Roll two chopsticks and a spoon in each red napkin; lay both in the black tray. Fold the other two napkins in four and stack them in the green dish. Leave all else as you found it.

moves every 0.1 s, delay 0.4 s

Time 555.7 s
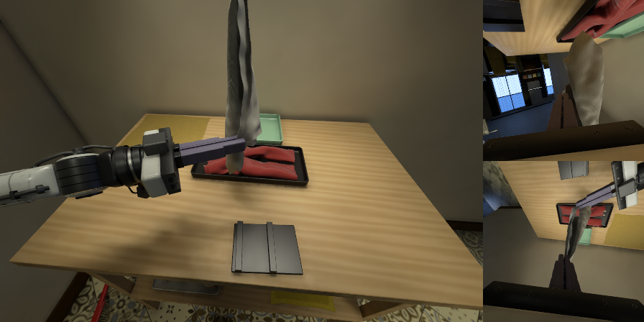C543 R500499330537572559408520533002e540475260 L501556323594502533467499595002e371546266 E506543

R502504498498487500500 L479496501500504509500
R502505498498487500500 L479495500500505509500
R502504498497487501500 L479494500499504509500
R502504497497487501500 L479495501499504509500e497500492
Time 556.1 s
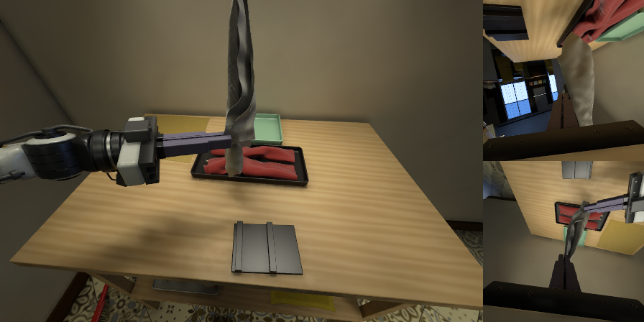C543 R501501329525574562403520516002e552473261 L492554323595512527473495596002e368533260 E506543

R503504497498487500500 L479495501500504509500e498502494
R502504498498487500500 L478496501500504508500e499501496
R502504498498487501500 L479494500500505508500
R502504498497487501500 L480495500500505509500
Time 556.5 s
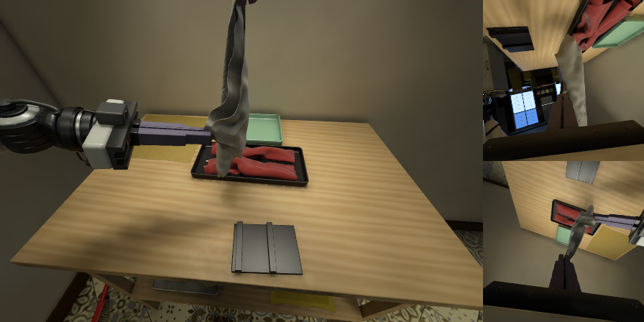C543 R502503328512577563402519496002e563474262 L483552323594525521480493598002e367530255 E506543

R503505498497487500500e520506502 L482494500500504509500
R502505498498487500500 L483493501501503509500
R502504497498487501500 L485493500501502509500
R502504498498487501500 L487492500501501509500
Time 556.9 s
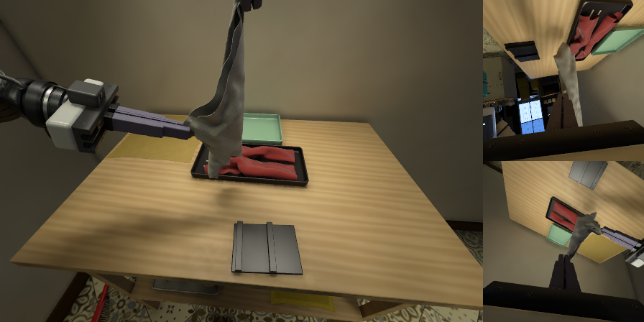C543 R503504327501578562404519479002e570476264 L474550324592535516486491599002e366529254 E506543

R503505498498488500500 L489491500501501509500
R502506497498488499500 L490491500502501509500
R501506497498487498500 L491491500502500510500
R501507497498487497500 L491491500502500510500
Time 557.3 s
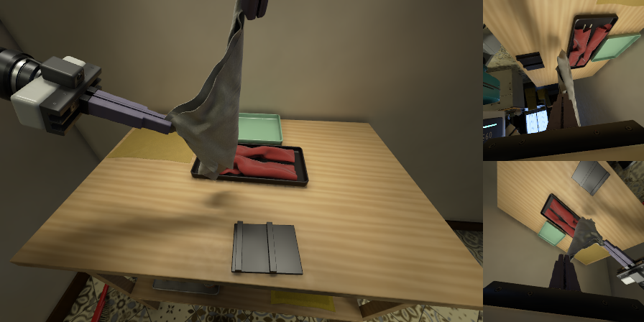C543 R504507326487580558411516457002e581480266 L466547324586549512493489599002e367526254 E506543

R502508496499488496500 L491491500502500509500
R502508496499488496500 L491491499502500509500
R501509496499488495500 L491490499502500509500
R501509496499488495500e504504503 L491491500501500510500
